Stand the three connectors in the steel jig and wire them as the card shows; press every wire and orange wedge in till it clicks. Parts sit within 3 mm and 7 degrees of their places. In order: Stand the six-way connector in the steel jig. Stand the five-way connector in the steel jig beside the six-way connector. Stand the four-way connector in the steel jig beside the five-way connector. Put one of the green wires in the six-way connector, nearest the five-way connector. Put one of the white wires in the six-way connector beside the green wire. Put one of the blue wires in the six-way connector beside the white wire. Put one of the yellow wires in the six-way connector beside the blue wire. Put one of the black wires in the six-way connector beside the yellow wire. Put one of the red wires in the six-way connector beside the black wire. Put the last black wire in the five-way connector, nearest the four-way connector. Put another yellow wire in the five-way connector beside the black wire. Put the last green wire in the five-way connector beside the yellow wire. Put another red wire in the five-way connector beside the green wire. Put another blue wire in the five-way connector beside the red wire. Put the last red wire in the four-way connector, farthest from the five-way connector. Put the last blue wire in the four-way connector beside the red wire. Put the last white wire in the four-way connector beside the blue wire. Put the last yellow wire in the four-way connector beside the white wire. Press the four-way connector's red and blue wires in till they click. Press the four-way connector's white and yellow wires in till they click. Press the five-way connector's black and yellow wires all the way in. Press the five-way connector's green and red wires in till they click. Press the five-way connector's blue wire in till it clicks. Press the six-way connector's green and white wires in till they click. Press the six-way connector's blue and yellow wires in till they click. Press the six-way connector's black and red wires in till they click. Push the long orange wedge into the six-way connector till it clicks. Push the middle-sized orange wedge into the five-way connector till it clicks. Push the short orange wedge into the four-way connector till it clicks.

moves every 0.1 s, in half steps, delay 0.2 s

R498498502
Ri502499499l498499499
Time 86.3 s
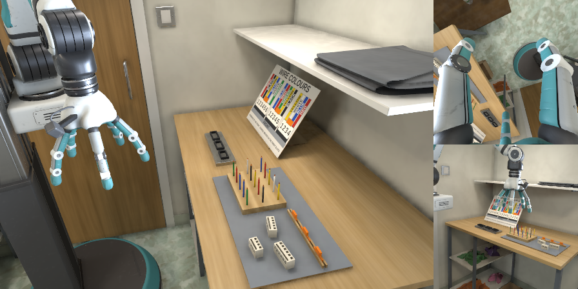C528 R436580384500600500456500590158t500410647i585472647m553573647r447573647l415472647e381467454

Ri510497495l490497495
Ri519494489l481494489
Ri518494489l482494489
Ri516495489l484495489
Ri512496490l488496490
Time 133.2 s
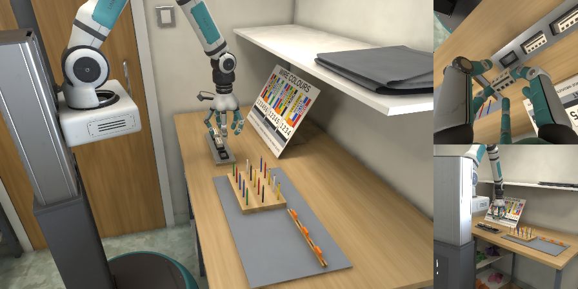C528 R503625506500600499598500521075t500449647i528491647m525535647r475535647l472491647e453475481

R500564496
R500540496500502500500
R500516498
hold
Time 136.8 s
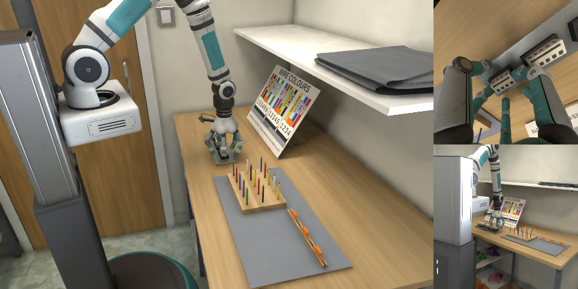C528 R503647509500600502598500519075t500449647i528492646m525535647r475535647l472491647e468490489

Ri508497500l491498500
Ri504498501l496498501
Ri502498502
hold
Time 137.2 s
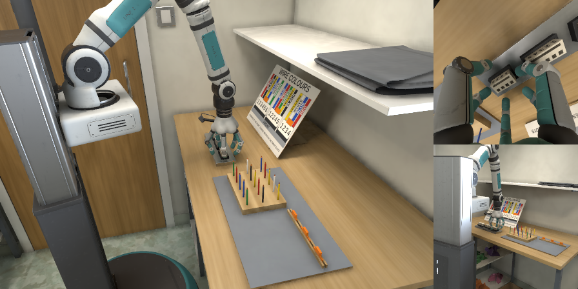C528 R503647509500600502598500519075t500449647i539489645m525535647r475535647l462489645e468490489

Ri499500501
Ri499500500l501500501
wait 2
R500484498
R500468498
R498460496
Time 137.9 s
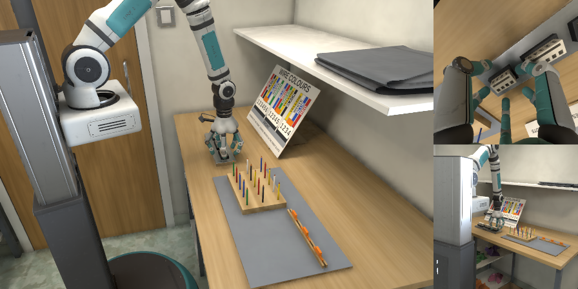C528 R503647509500600502598500519075t500449647i539488647m525535647r475535647l461488647e468490489

R498464496
R500478498
hold
hold
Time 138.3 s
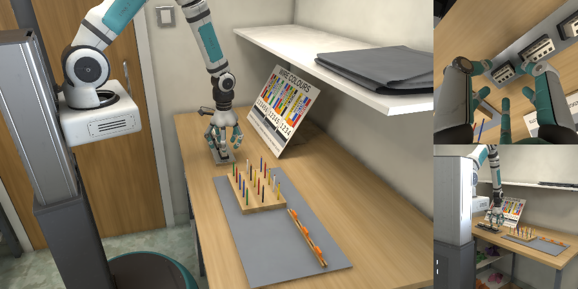C528 R503639509500600502598499519075t500449647i539488647m525535647r475535647l461488647e464485487

hold
R501494484t500502500i530490503m499499500r501498500l470490503
R503488468t500506500i574476483m497496500r503496500l426476482
R507478441t500509500m495493500r505493500
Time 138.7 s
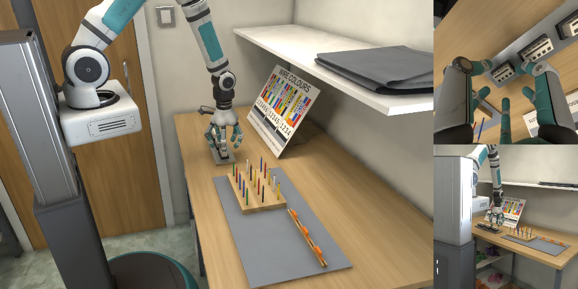C528 R503639509500600502598500519075t500449647i539487647m525535647r475535647l461488647e463485487

R510468421t500511500m494491500r506491500
R513464405498500500500t500511500m493490500r507490500l483494488
R514464401t500511500m493490500r507490500
R514464401498498500500t500511500m493490500r507490500
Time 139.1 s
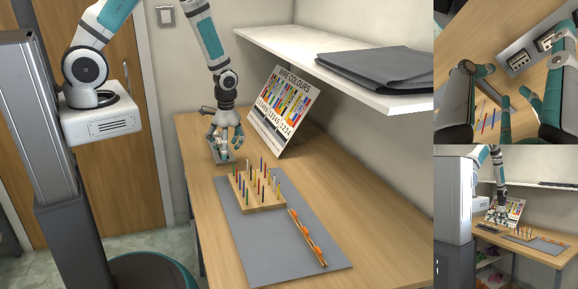C528 R505634495500600502598499519056t500459647i610464632m520528647r480527647l390465632e462481480

R513466405t500512500m497495500r503496500
R510476419496500500500t500512500m497495500r503495500
R507492437t500504498m497497498r503497498
R505520465t500514492i498500501m490487493r510487493l503501503
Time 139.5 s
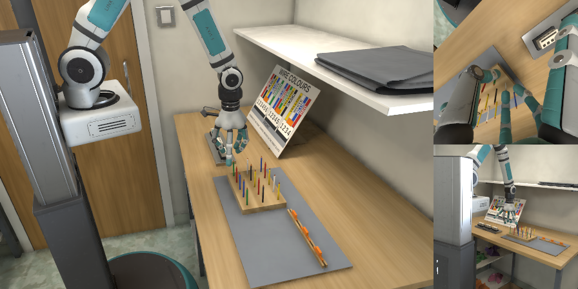C528 R508627474500600501598500520032t500473647i612464630m514518647r487518647l387463629e459476467

R501542488t500503500i500500499m499498500r501498500l501500500
R498542498t500508497i499500500m497495497r503495497l501500501
R498530500t500515491i496501503m493490492r507490492l503501502
R498514498t500497502i502500499m502504502r498504502l498499498
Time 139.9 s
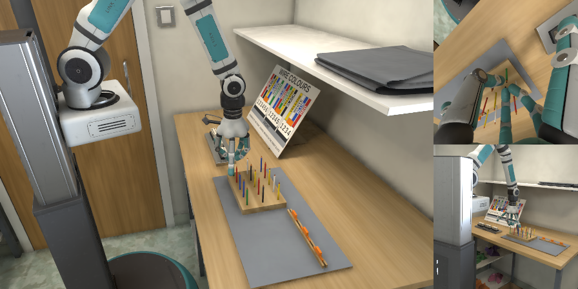C528 R509632468499600500598500520014t500483644i611464631m508511644r492511644l389464631e462478464

Rt500497502i501500499m501502502r499502502
Rt500501500i498501502m498498499r502498499l503501502
Rt500496503i501499499m503505503r497505503l498500499
hold
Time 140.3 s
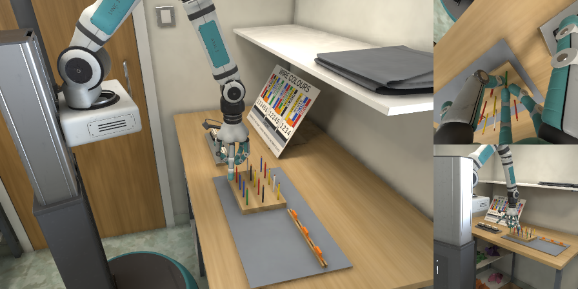C528 R509635468500600500598500520013t500485644i611464630m508511644r492511644l388463630e465481464

hold
Ri501500499
hold
hold
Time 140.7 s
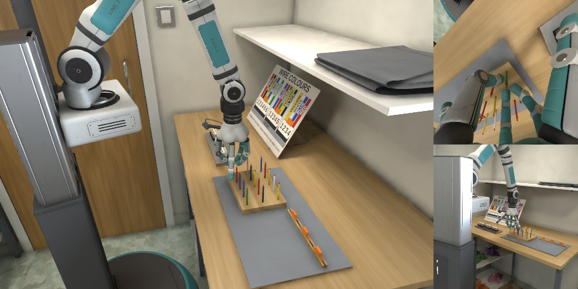C528 R509635468500600500598500520020t500482646i613463629m510515646r490515646l388464630e465481464

hold
R500502502t500503500m498497500r502497500
R500504502t500505500m497496500r503496500
R498502502t500505500m497496500r503496500
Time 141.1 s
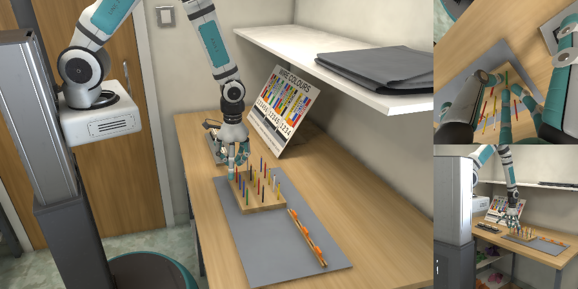C528 R509635468500600500598500520021t500481647i613463629m511515647r489515647l387464629e465481464

Rt500505500m497495500r503495500
Rt500505500m497495500r503495500
Rt500505500m497495500r503495500
Rt500505500m496495499r504495499
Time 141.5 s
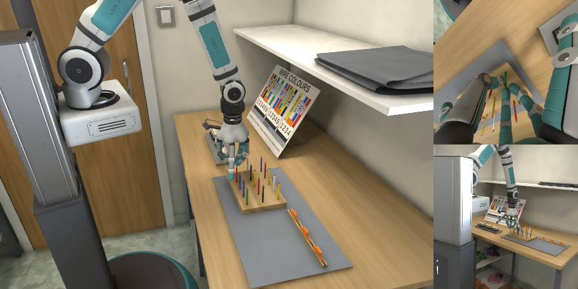C528 R509636469500600500598500520010t500487647i613463629m508511647r492511647l387464629e466481464

R500496498t500505500m495494502r505494502
R500486498t500501499
R498470500t500504496i498501502m497496495r504496495l502500501
R497450508500498500500t500507494i495502505m494492490r506492490l506502505
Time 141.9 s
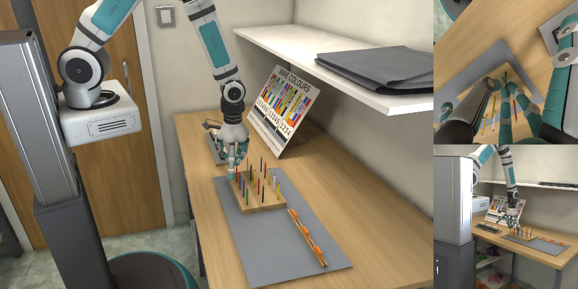C528 R509635469500600500598500520003t500491648i613463629m506508651r494508651l387464629e465481464

R494436521t500510494i494502505
R488450547500494500500i494502505l506502505
R484472574500492500500t500507496i494502505l506502505
R481486592500488500500t500506497i494502505r505492494l506502505
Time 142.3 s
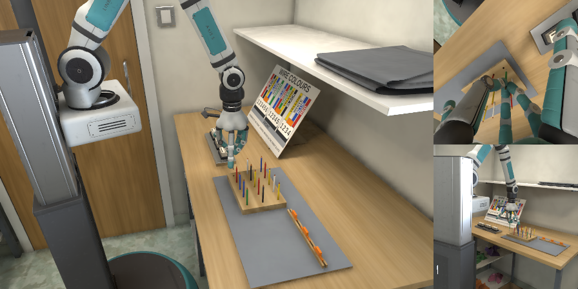C528 R509625472500600500598500521001t500492645i608465634m506507647r495507647l392465633e458475465

R480490600502486500500i494502504r505491494l506502504
R478490602502484500500i494502504l506502504
R478490600502484500500i494502504l507502504
R478490600502484500500i493502504l507502504
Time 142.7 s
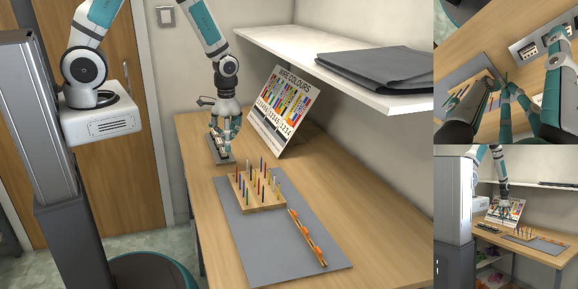C528 R504622492500600500595500530001t500493646i601467639m505507647r494507647l399467639e453473473

R478492602502486502500l507502504
R478492602502486502500l507502504
R478492600502488500500i496501502
R478498600502492500500
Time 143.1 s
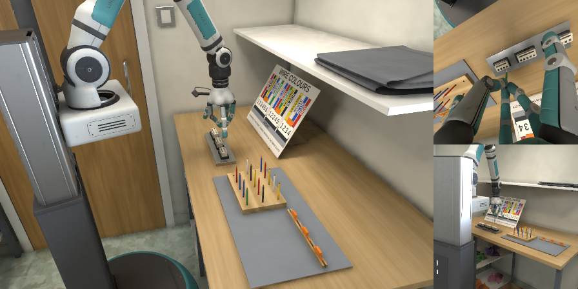C528 R500620515500600500591500541001t500493646i594470643m505507647r494507647l407470643e450474483

R478506598500494500500
R481518588i497501501
R484524574
R488520551
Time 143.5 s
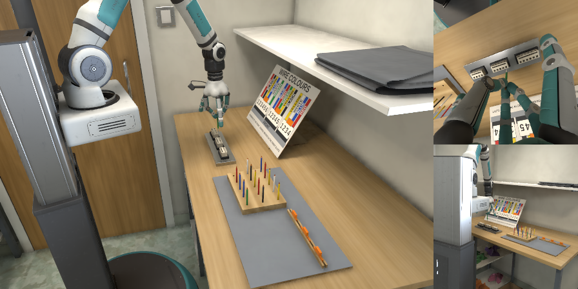C528 R495621536501600499589500546001t500493646i591470644m505507647r494507647l411471645e448477493

R492512529
R497504510
hold
R500498498502500500500
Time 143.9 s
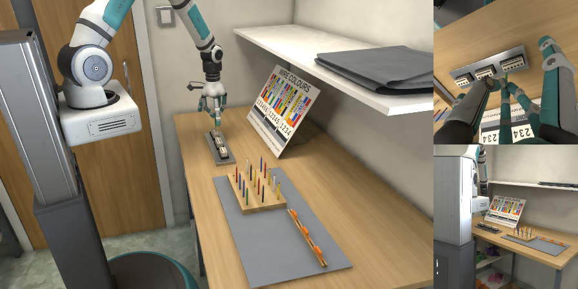C528 R493625547500600499589500546001t500492646i589471645m505507647r494507647l411471645e449482501

hold
hold
R500500494
R501502492
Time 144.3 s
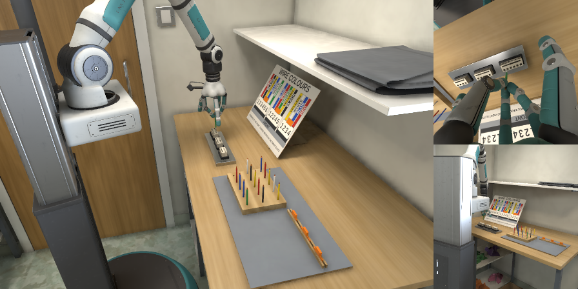C528 R493625547500600500589500546001t500492646i589471645m505507647r494507647l411471645e449482501

R503502490
R503502490
R501504492
R500506494
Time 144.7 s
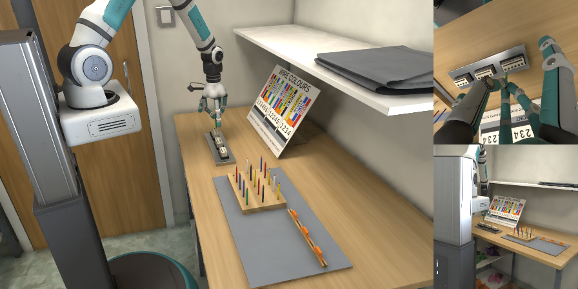C528 R494626546500600500589500546001t500492646i589471645m505507647r494507647l411471645e449482501

R500506496
R500506498
R500506498
R500506498
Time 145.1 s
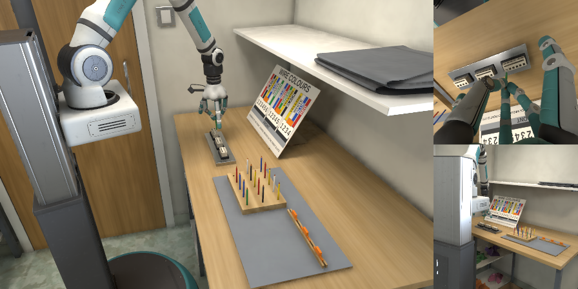C528 R494627545500600500589500546001t500492646i589471645m505507647r494507647l411471645e450483501

R500508498
R500510500
R500510500
R500510500
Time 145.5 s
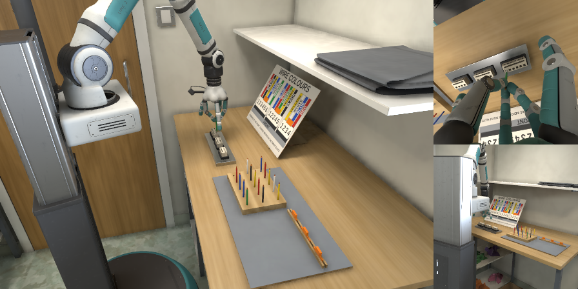C528 R494630545500600500589500546001t500492646i589471645m505507647r494507647l411471645e451484502

R500510500
R500508500
R500504498
R500500498t500505498r506490494
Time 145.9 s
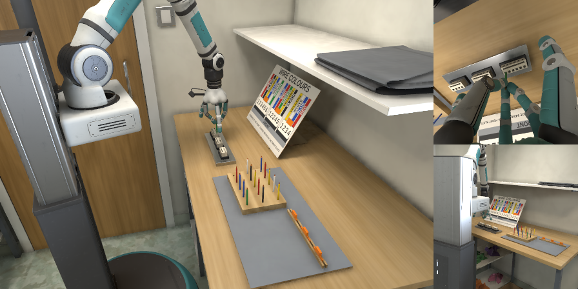C528 R494632546500600500589500546001t500493646i589471645m505507647r494507647l411471645e452486504

hold
hold
Rt500503498m497497498r503496497
R500500498t500501499m500501500r500501500
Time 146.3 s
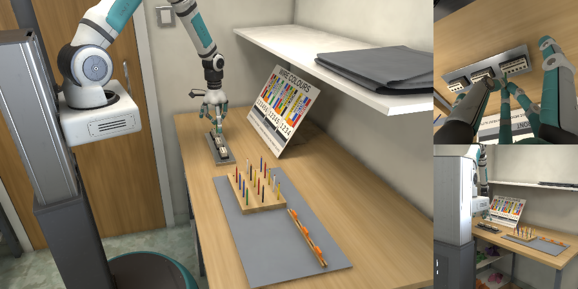C528 R494633546500600500589500546001t500492646i589471645m505506646r494507647l411471645e453486504

Rt500500499
R498498496t500499500m501501500r500501500
R498486496m501501500r499501500
R500468496t500499500r499501499
R503440490502502500500t500495500i502499499m503504500r497504499l498500499
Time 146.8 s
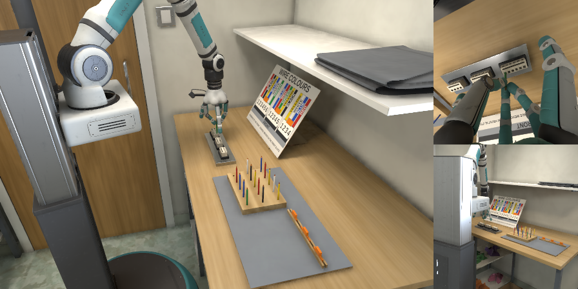C528 R494633546500600500589500546003t500491646i589471645m506508647r494508648l411471645e453487504

R506422475t500491500i512496494m505507500r496506499l488496493
R518434444500506502500i516495491r496506500l487496492
R528460418498510502500i518494488l487496492
R534486403498512500500m501502500l488496491
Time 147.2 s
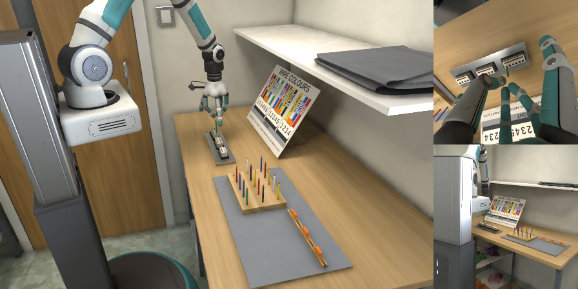C528 R495622544501600501589499545011t500487646i592470644m508511647r492511646l408470644e448480498

R536502399500512500500i509497492l490496492
R536512397500514500500t500499500l492497493
R536512397500514500500i504499497l495498495
R534512397498514498500l497499497
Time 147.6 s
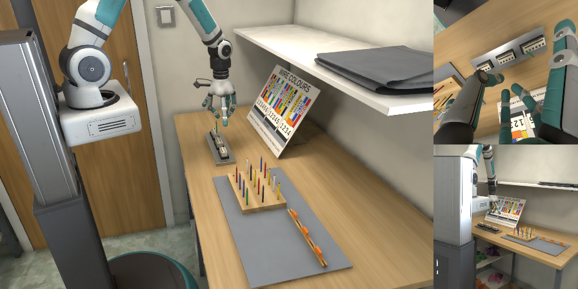C528 R502617525500600501593500538021t500482646i609464633m511515647r489515647l393465634e449475488

R534512395498514498500
R536512397500514500500
R536512397500512500500
R534512397498510500500
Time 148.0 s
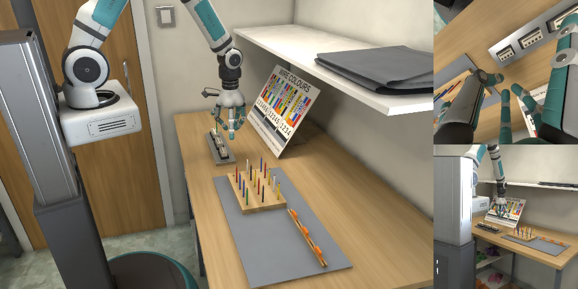C528 R510620503500600501596500528022t500481646i613463629m511515647r489515647l388463629e454475479

R532512401498508498500
R529512413
R523518432
R513534459
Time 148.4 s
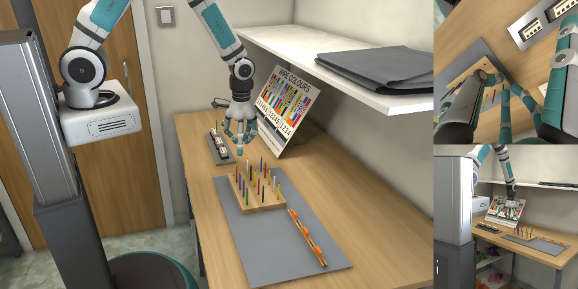C528 R518623481500600501598500520022t500481646i613463629m511515647r489515647l388463629e460477469

R507548483
R500546496
R498534500
R498516500500500500500
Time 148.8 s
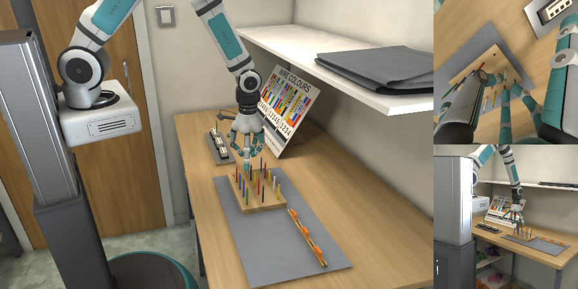C528 R521630471500600501598500520022t500481646i613463629m511515647r489515647l388463629e466482465

hold
R498498498
hold
hold
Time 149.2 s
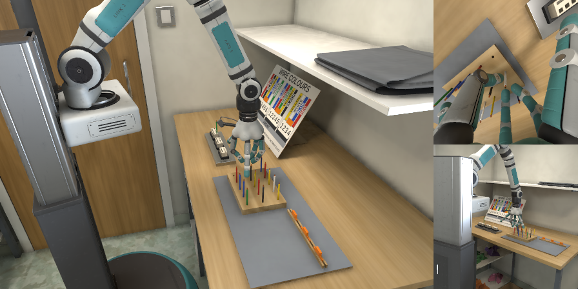C528 R521635471500600500598500520022t500481646i613463629m511515647r489515647l388463629e470485465

R498502498t500501500m499498500r501498500
Rt500504500m497496500r503496500
R500502498
Rt500504501m497496500r504495500
Rt500504500m497495499r504495499
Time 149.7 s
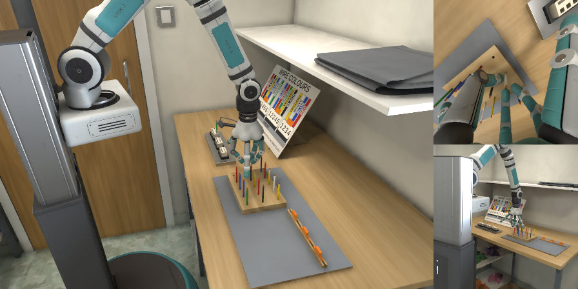C528 R521636471500600500598500520019t500482646i613463629m510514647r489514647l388463629e470485465

Rt500505500m497496500r504495500
Rt500506500m497496500r504495500
R498496498t500505500m496496500r504495501
R498486498t500505500m495494502r505495501
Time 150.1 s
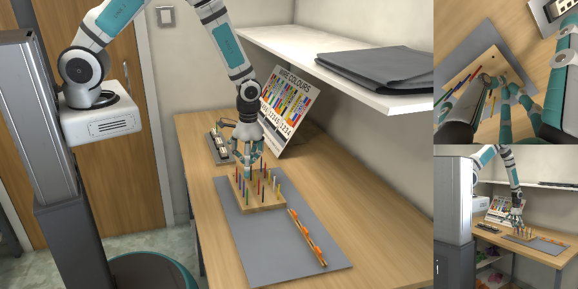C528 R521636471500600500598500520008t500487647i613463629m507509647r493509647l388463629e470485465

R498470500t500502499m496495501r504496500
R494450506t500505496i499500501m496495494r504495494l501501501
R489438517500498500500t500508494i496501504m494492490r505492492l503501503
R477450540500496500500t500511493i494502505r505493492l506502505
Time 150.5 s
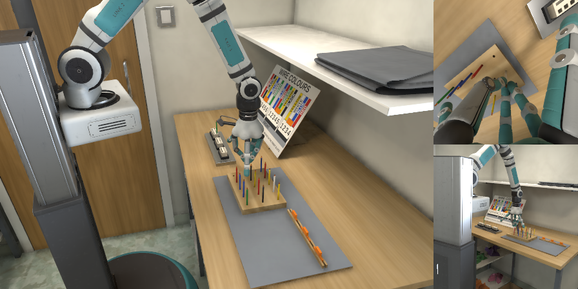C528 R521633471500600500598500520002t500491648i613463629m506508652r495506650l388463629e468484465

R467470565500494500500t500510495i493502506r505494495l506502505
R458486582500490500500t500508496i494502505m495492494l506502505
R455492590500488500500t500506497i494502505r503494496l506502505
R451492590500486500500t500504497i494502505m496493495r503495496l506502504
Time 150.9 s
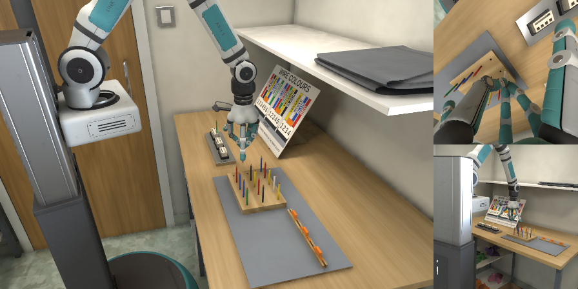C528 R517623479500600500597500523000t500492646i607465634m505507647r496505647l392465633e460477468

R453492590500486500500t500505497i494502504m496492495r503494496l506502504
R453492590502486502500t500506496i497501502m496491494l506502504
R453492592502486502500t500508496m495491494r504493496l507502504
R453492590502486500500i497501502l506502504
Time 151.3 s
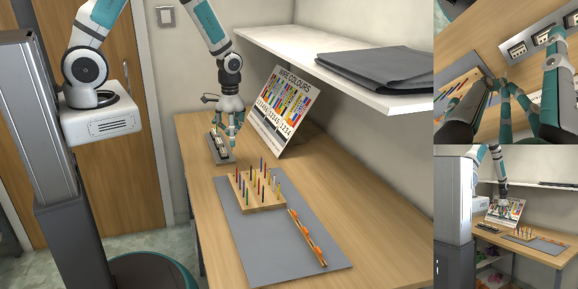C528 R507622499501600499595500532000t500491646i601467639m505507647r496506647l399467638e454475478

R453492590502486500500l507502504
R453492590502488500500l505502503
R455492590502490502500l505502502
R461496587
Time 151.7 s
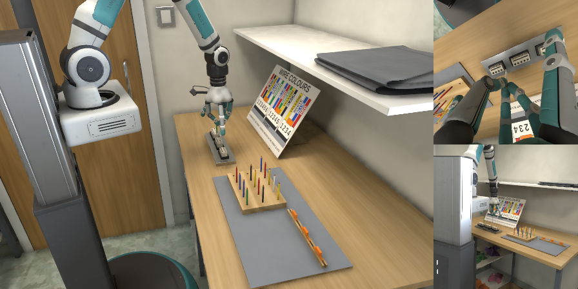C528 R497620519501600500591500542000t500492646i598468641m506507647r496505647l406469643e448474486

R473502584
R494516575
R515526563
R521524542
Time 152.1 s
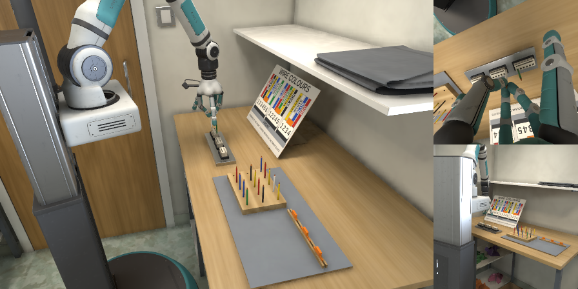C528 R489620539500600500589500546000t500492646i596469642m506507647r496505647l411471645e445476495

R514514523
R504504506m496490494r503494496
hold
R500498496
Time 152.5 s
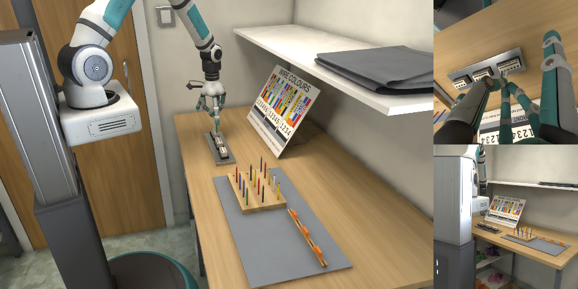C528 R492625549499600500589501546000t500492646i596469642m506507647r496505647l411471645e449483502

hold
hold
R502500496
R505500492
R505500490500498498500
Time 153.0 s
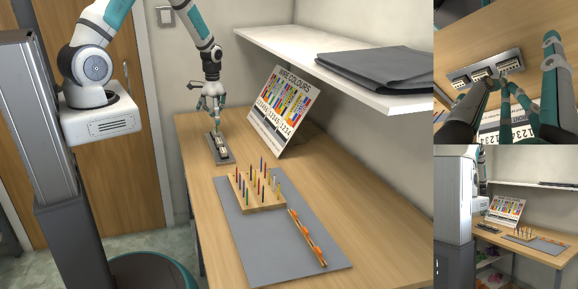C528 R492625549500600500589500546000t500492646i596469642m506507647r496505647l411471645e449483502

R503500490
R502502494
R502504496
R500506498
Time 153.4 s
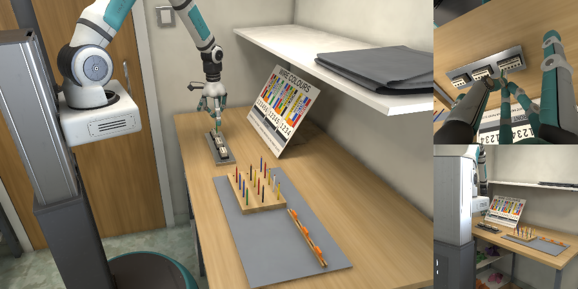C528 R494626548500600500589499546000t500492646i596469642m506507647r496505647l411471645e449483502

R498508498
R498508498
R500504498
R500500498
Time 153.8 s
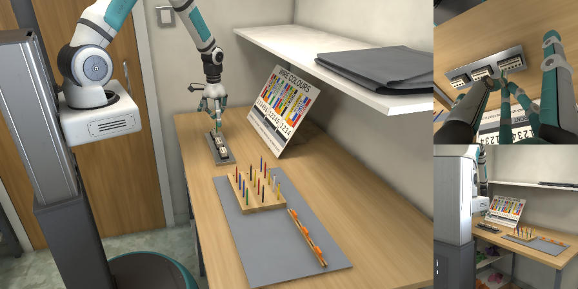C528 R494627548500600500589500546000t500492646i596469642m506507647r496505647l411471645e450484503

hold
hold
R500504496
R500508496
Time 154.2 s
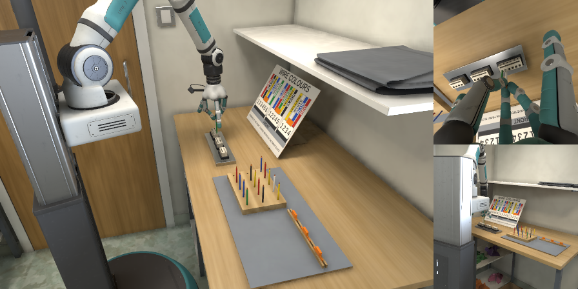C528 R494628548501600500589499546000t500492646i596469642m506507647r496505647l411471645e450484503

R502512498
R502512498
R500510496t501508495m495490493r502494497
R500508498
